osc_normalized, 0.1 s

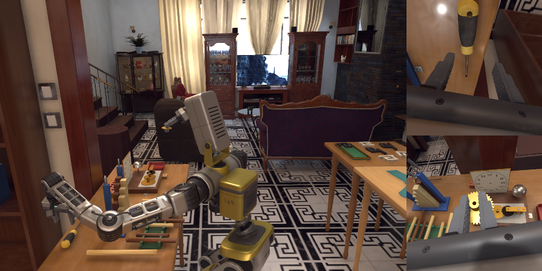R 431 -131 1145, 61 61 -50, 71 -71 0, 14. L 486 479 876, 20 -20 -96, 88 46 9, 59. Base. Camera -584 1054 1553, 53 -80 -29, -84 -55 -2

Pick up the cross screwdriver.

[0.000, 0.000, 0.000, 0.000, 0.000, 0.000, 1.00, -0.023, -0.012, -0.037, 0.021, 0.067, 0.064, -0.07, 0.000, 0.000, 0.000]
